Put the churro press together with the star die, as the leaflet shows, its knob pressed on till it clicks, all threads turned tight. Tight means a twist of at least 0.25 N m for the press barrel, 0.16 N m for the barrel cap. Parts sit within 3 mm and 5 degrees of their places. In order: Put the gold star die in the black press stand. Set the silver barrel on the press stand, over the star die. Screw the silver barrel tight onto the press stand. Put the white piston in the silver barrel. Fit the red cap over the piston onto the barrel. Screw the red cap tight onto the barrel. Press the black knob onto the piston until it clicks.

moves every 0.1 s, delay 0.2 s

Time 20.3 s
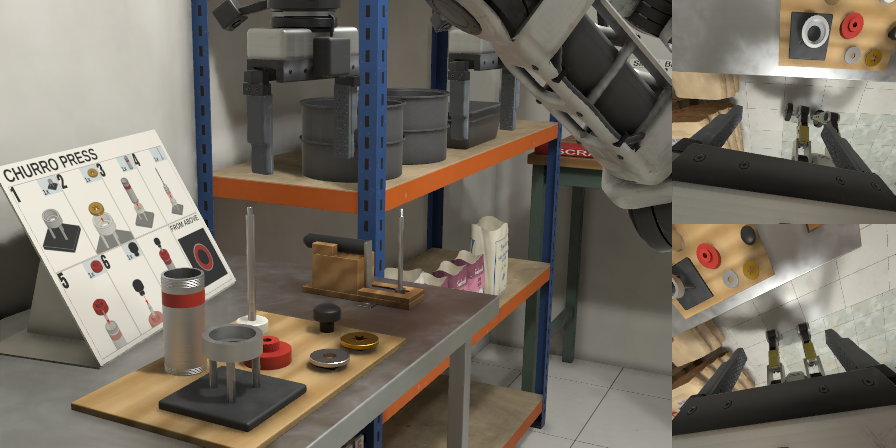C514 R546544545500600500564500577110e610501577 L490542473500600500564500577110e523496409

hold
B501500503
B503500512
B506500524
B509500536
R499500499 L500500499 B511501546
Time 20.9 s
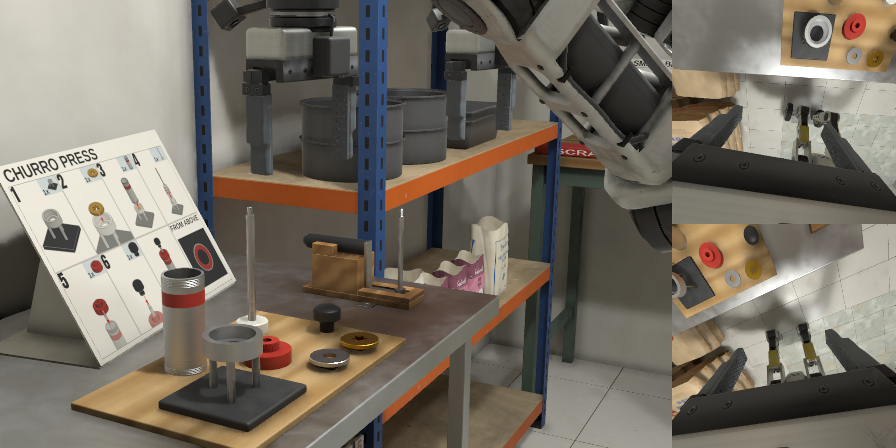C514 R544544544500600500562500578110e608501577 L490542470500600500562500578110e524496408

L500500499 B513501556
B515501564
B517501570
L500500499 B518501574
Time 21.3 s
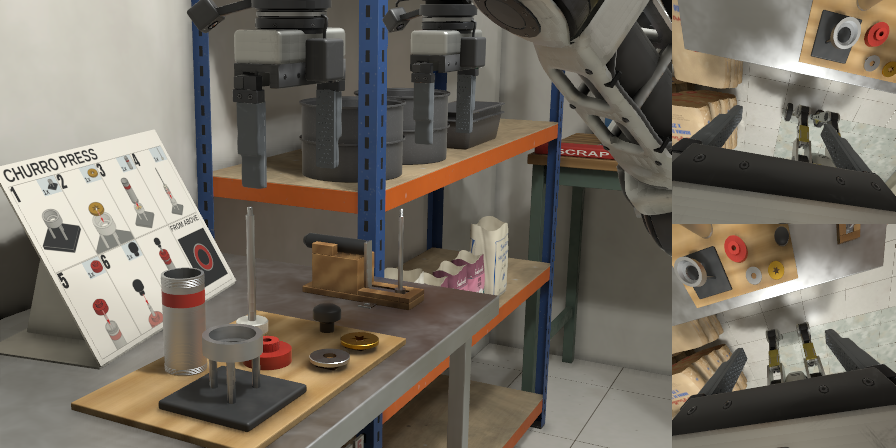C514 R530544534500600500550500587110e590501577 L488542454500600500550500587110e530496398

B518501576
R500500499 B518501577
L500500500 B518501576
B518501573
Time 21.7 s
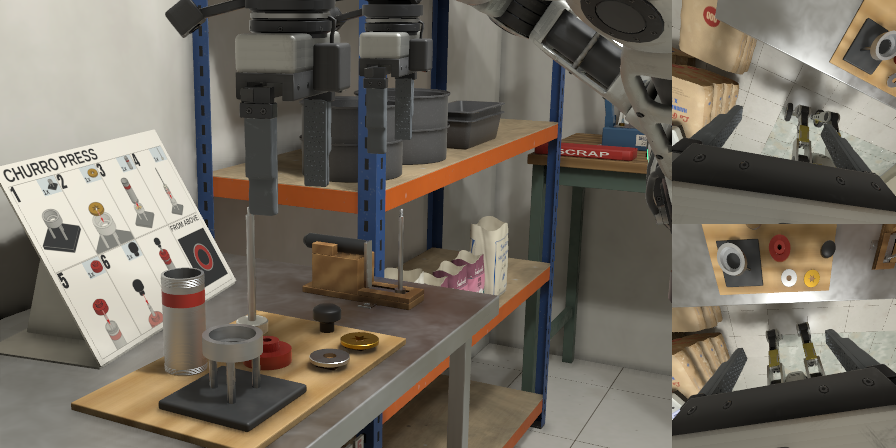C514 R512544517500600500529500596110e562501573 L489542429500600500529500596110e543497385

B517501568
B515501561
L500500501 B512501552
B510501543
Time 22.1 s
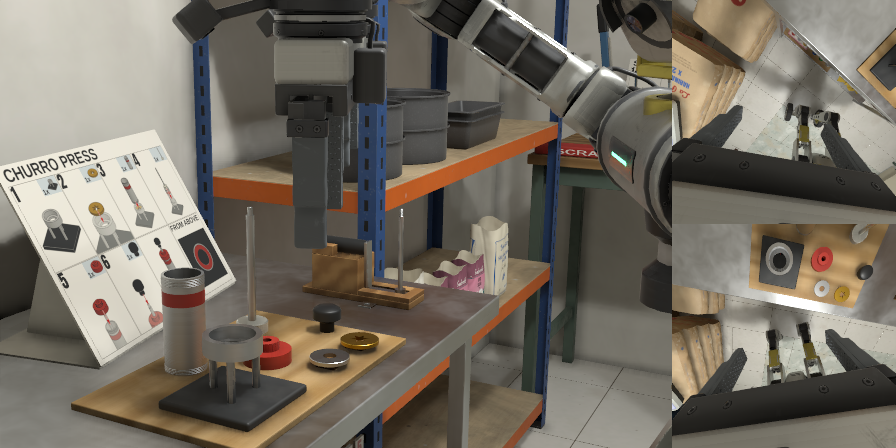C514 R499544497500600500508500600110e535501562 L496542406500600500507500600110e558497374

R500500501 B508500532
B505500521
L499500501
R501500501
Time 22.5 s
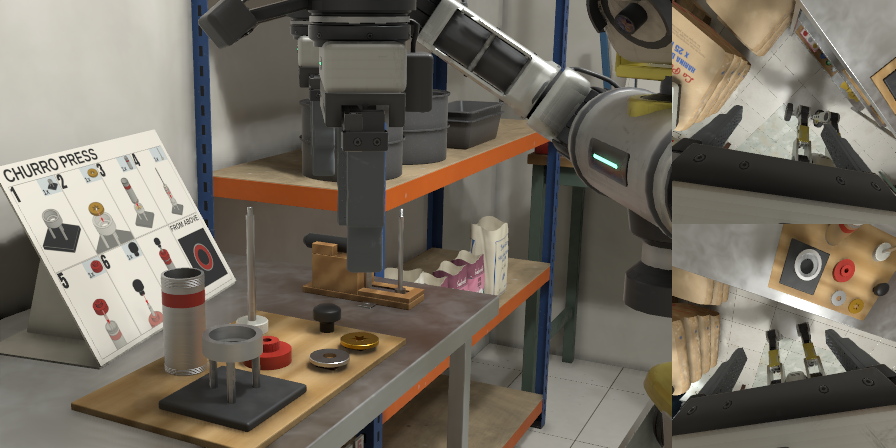C514 R494544485500600500496500600110e520501552 L501542394500600500495500600110e568497370

hold
hold
L500500500
hold
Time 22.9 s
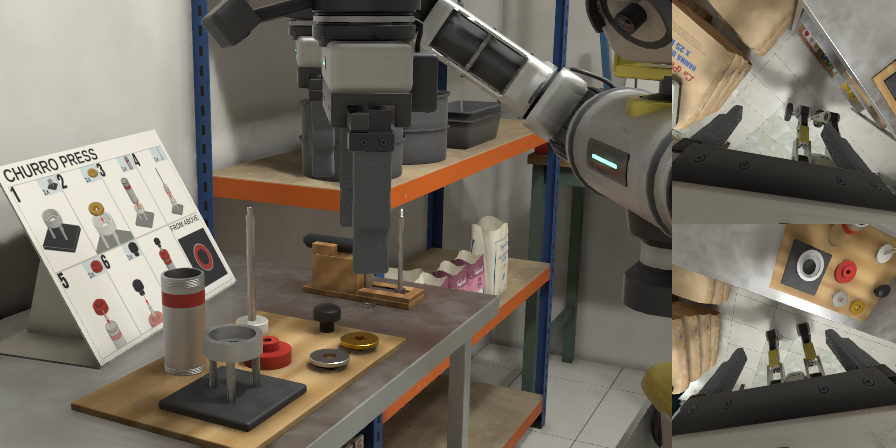C514 R494544485500600500495500600110e519501551 L502542394500600500495500600110e569496369

hold
R502508513500507500462
R505518526500516500500
R506528537500523500500
R507536541500527500500
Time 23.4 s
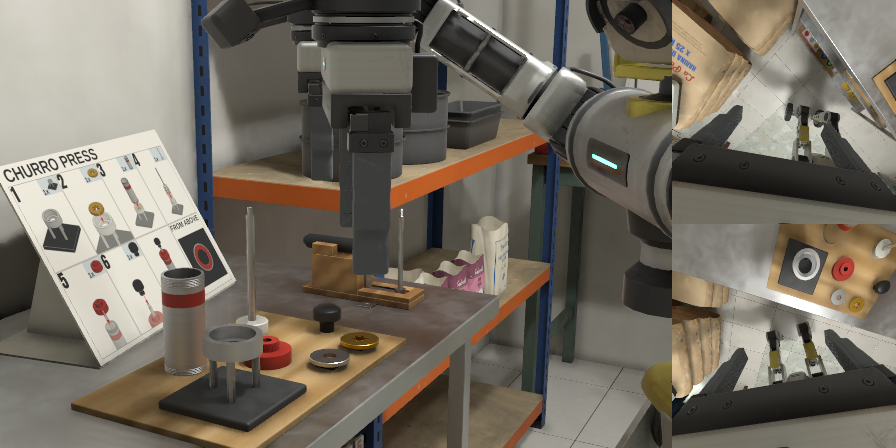C514 R495547488500600500502500600092e519502554 L502542394500600500495500600110e569496370

R508541542500529500500e513513542
R508541542500529500500e516514540
R508540542500529500500e517517538
R508541542500529500500e518519536
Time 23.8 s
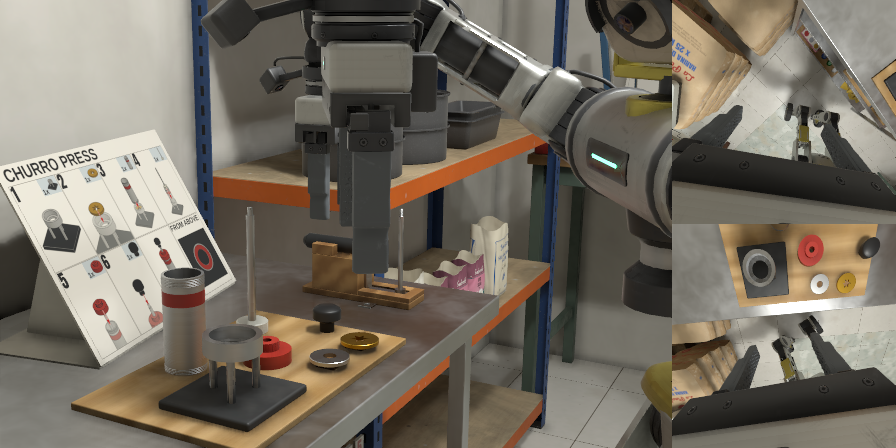C514 R498565508499600500547500588072e525509575 L502542394500600500495500600110e569496369

R508541543500529499500
R507541543500529499500
R507541542501529500500
R508541542501529500500
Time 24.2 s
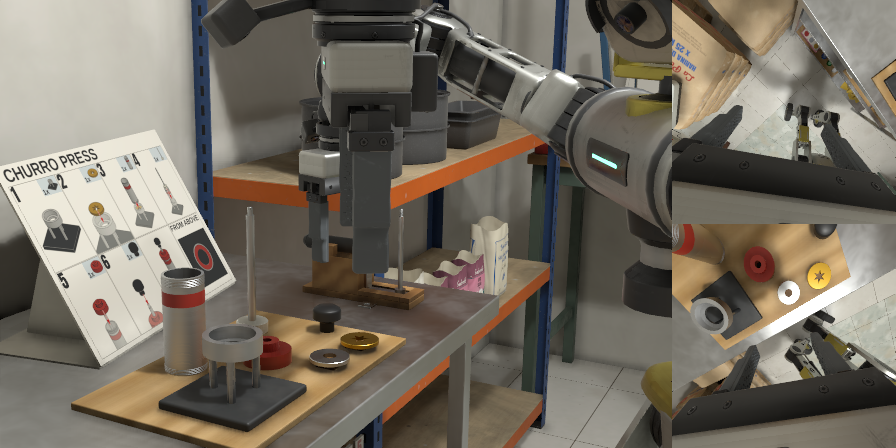C514 R502583527500600499580500560072e534518591 L502542394500600500495500600110e569496369

R508541541500529500500
R507540539500528500500
R506535532501520500500
R504529523501512500500
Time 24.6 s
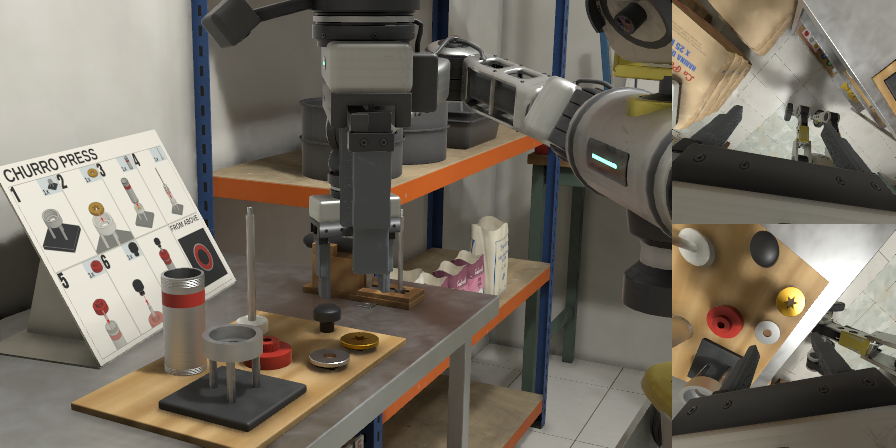C514 R505599543500600500597500525072e542527600 L502542394500600500495500600110e569496369

R502520511
R501512503
R499505500500500500500
R500502500e501506501
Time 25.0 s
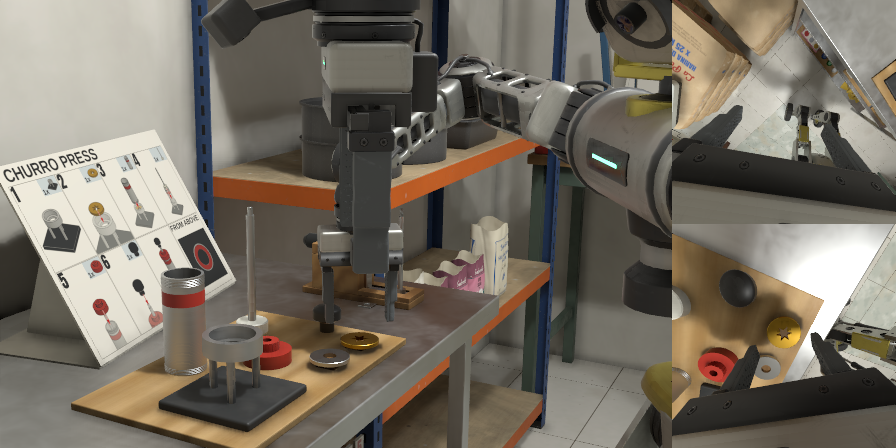C514 R506610551500600500600500509072e549534605 L502542394500600500495500600110e569496369

R500501500
hold
hold
hold
